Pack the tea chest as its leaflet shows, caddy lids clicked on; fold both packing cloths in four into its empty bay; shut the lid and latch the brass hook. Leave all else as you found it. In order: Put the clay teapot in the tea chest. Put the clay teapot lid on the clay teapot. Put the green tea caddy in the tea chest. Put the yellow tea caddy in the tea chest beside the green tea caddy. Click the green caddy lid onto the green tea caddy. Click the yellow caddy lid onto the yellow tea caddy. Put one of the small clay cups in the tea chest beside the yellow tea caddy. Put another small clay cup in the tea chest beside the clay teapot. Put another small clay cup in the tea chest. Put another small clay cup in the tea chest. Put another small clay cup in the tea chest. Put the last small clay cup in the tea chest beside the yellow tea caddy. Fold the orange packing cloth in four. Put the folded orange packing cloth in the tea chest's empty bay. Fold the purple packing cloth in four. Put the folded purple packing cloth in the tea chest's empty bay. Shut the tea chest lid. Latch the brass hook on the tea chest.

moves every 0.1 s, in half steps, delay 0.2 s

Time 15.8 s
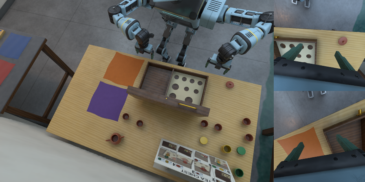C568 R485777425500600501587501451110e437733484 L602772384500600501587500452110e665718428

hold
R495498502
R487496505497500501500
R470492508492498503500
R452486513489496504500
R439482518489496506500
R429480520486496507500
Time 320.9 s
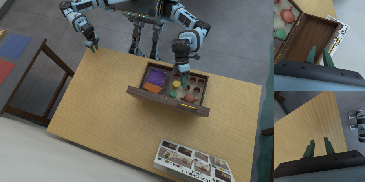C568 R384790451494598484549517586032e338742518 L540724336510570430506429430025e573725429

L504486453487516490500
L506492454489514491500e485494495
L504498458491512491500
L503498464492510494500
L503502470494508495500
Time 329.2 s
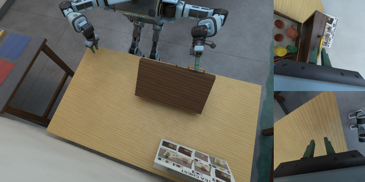C568 R384790451494598484549517586032e338742518 L563737367490544411485411457013e614744470

L513532534503504503500e514514546
L512534532501504503500e510514544
L510536531502504501500e511514547
L511536529502504501500
L510534527502504501500
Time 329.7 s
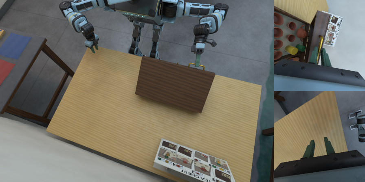C568 R384790451494598484549517586032e338742518 L566745376486545412485411457013e618747483

L508534526502504501500
L507534523502504501500
L506532520501504503500
L507530519
L506528516502502501500
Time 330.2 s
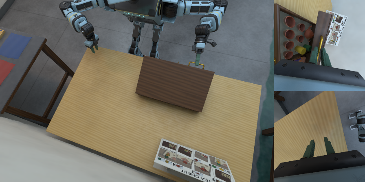C568 R384790451494598484549517586032e338742518 L569756385482546413484412456013e619749495

L505524513
L504522511500502500500e501510518
L503518508500502500500
L502510505500502500500
hold
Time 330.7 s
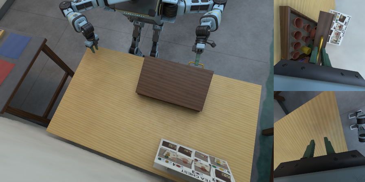C568 R384790451494598484549517586032e338742518 L570763389480547414485412455013e619750502

hold
hold
L499506502
L500516504502502501500
L501522507
L503524508502502501500
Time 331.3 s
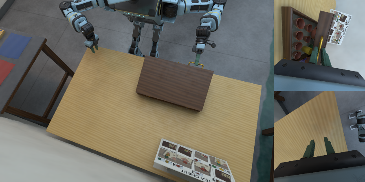C568 R384790451494598484549517586032e338742518 L570765390479547414484412456013e619751504

L504528511502504501500
L504532511502504501500
L504534511502504501500e499506517
L504536511502504501500
L504534511502504501500
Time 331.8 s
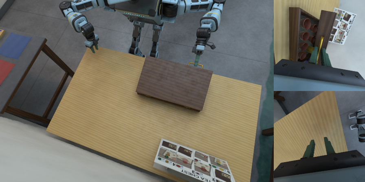C568 R384790451494598484549517586032e338742518 L571772393476548416484413454013e619750508

L503532508502504501500
L503532508502502501500
L502528505502502501500
L500524504502502501500e500506504
L501518503502502501500
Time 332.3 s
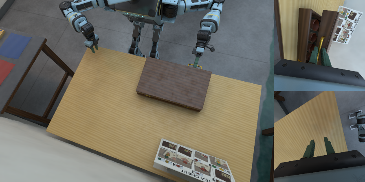C568 R384790451494598484549517585032e338742518 L572781395472550418483413454013e619751511

hold
hold
hold
L500500500
L499504502
L499506502
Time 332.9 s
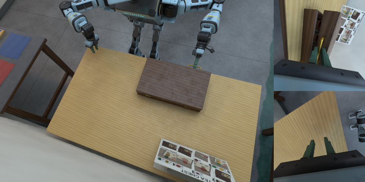C568 R384790451494598484549517586032e338742518 L572786396471551419483414452013e619751511

L500506500
L500506500
L500506500
L500506500
L500506500
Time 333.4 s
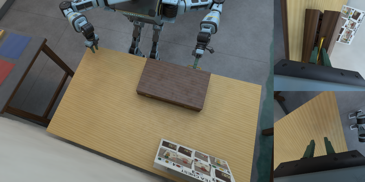C568 R384790451494598484549517586032e338742518 L572788396471551419483414452013e619751511

L500506500
L500506500
L500506500
L500506500
L500508500
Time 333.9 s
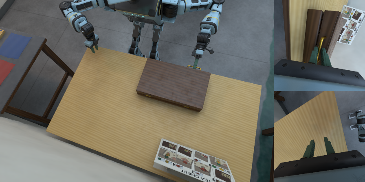C568 R384790451494598484549517586032e338742518 L573789397471551419483414452013e619751511

L500508500
L500506500
L500506500
L501508503
L501508503
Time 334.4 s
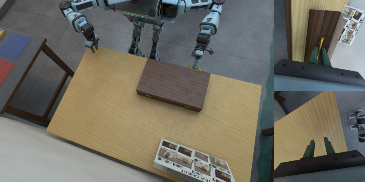C568 R384790451494598484549517586032e338742518 L573791397471550419483414453013e619752511

L500508500e502508501
L500508500e497512501
L502510501e500506504
L500500500e503496499
hold
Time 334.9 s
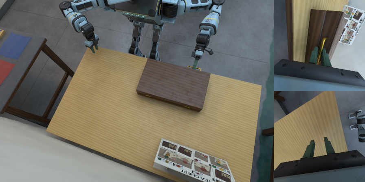C568 R384790451494598484549517586032e338742518 L573793397471550418483413453013e618753512

L500500500500500500500
hold
hold
hold
L503500503
L503496508
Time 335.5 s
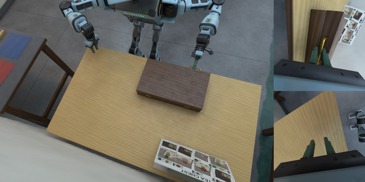C568 R384790451494598484549517586032e338742518 L572793397471550418483413453013e618753512

L505494513
L506490520502500501503
L505488522504500502500
L503488521505498504500
L499494517510492507500
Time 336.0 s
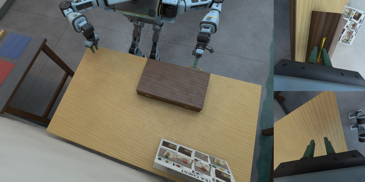C568 R384790451494598484549517586032e338742518 L574791400471551419484414452016e618751515

L496498514515488511500
L492498512517486512500
L491502511520484514503e502508492
L487502509521484516500e502506486
L487502509521484516500e503500484
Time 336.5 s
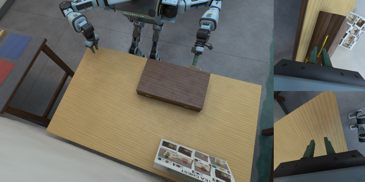C568 R384790451494598484549517586032e338742518 L573790404473557422494418443016e618749517

L489502510521484516500e502502486
L489502510521482516500
L487502509521482516500
L487500509521484516500
R500502500 L487502509522484514503
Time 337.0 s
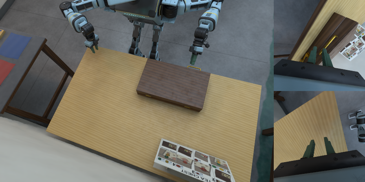C568 R384790451494598484549517586032e338743518 L570790407476569432519434427019e618750514

L487502509522484514500
L486502511521484516500
L486500511521484516500
L486500511521484516500
L487502509521484516500e501504478
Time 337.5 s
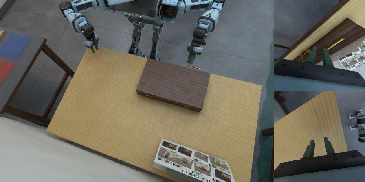C568 R384790451494598484549517586032e338743518 L566790410475578443539454420022e619749508

L485502509522482514503
L482502510520480514500
L476506509518480513500
L471506506517478512500
L467510505516476509500
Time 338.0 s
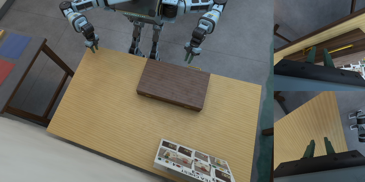C568 R384790451494598484549517586032e338743518 L561791413472585455558477422025e619748502

L466510502516474509500
L466510502516474509503
L465510504516474509500
L463510503516476507500
L463510503516476507500
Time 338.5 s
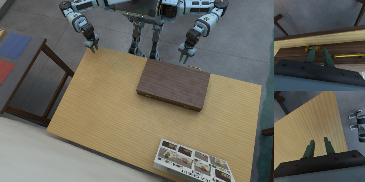C568 R384790451494598484549517585032e338742518 L552793414474589462577495436028e619747492

L463510503514474508500
L465510504514474508503
L468508503514476508500
L472508503512480508500
L479506502509486504500
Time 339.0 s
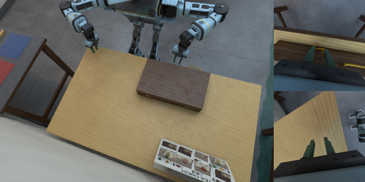C568 R384790451494598484549517585032e338742518 L543796415476592469590509456031e617746480

L487504500507492503500
L493502501504496502500
L499500502
hold
hold
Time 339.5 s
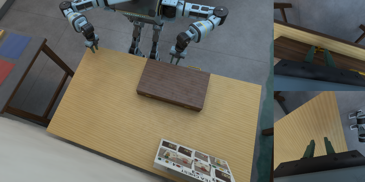C568 R384790451494598484549517586032e338742518 L538797415476593473593514466031e615746474

hold
L499504497498500499500
L499506497498500499497
L496508498496500498500
L496510498
L496510498496500498500
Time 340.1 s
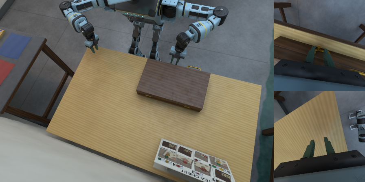C568 R384790451494598484549517586032e338742518 L538798415477593472593513466028e615746474

L497510497495500496500
L497510497
L497510497496500498500
L497510497496500498500
L496512498497500497500
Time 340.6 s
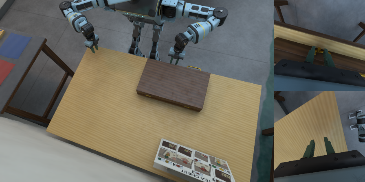C568 R384790451494598484549517585032e338742518 L537801414479593469594510466028e615747472

L497512497
L498510495
L498508495500498500497
L497510497
L497510497
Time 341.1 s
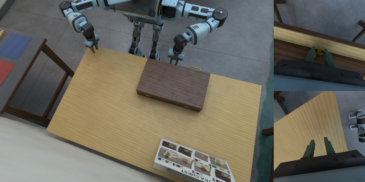C568 R384790451494598484549517585032e338742518 L537804413481592467594507466027e614747470

L498510495
L498508495
L497506497
L499504497
hold
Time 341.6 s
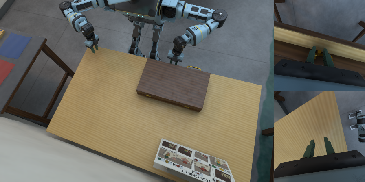C568 R384790451494598484549517586032e338742518 L536806412481592467594507466025e613747468

L500502500
hold
hold
L500498500500500500497
hold
L500500500
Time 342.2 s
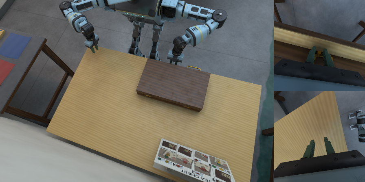C568 R384790451494598484549517586032e338742518 L536807412481592467594507467025e613747468

L500500500500500500497
hold
L500500500500500500497
hold
L500500500500500500497
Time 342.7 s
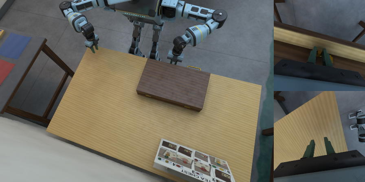C568 R384790451494598484549517586032e338742518 L536807412481592467594507467019e613747468

hold
L500500500500502500497
hold
hold
hold
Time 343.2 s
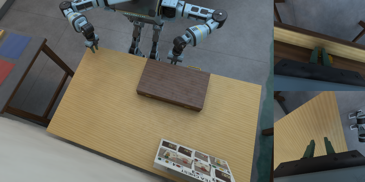C568 R384790451494598484549517586032e338742518 L536807412481592467594507466012e613747468

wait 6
L497498501499500502500
L497494501
L497490501501500503500
L497488501501500503500
L499488502500500504500
L500488500500502504500
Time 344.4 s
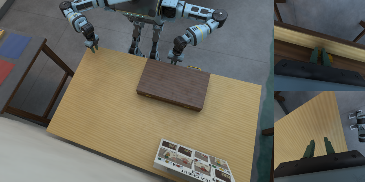C568 R384790451494598484549517586032e338742518 L536806412480592467594508466012e613747469

L500486500501502503500
L502486501501500503500
L502488501500500504500
L502488501500502504500
L504486500500502504500
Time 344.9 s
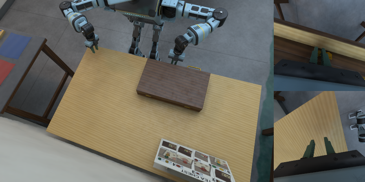C568 R384790451494598484549517586032e338742518 L537803412477592468594512467012e614747470

L504488500501500503500
L504488500501500503500
L504490500501500503500
L506490501500500504500
L507490499
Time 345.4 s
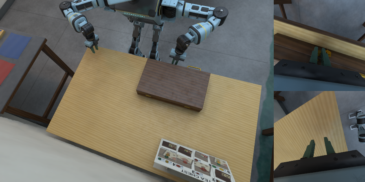C568 R384790450494598484549517586032e338742518 L538800411474591469593516467012e615746473

L509490500501500503500
L509490500503500503500
Re502500501 L510492498e504506511
L510494498501502503500
L510494498501500503500
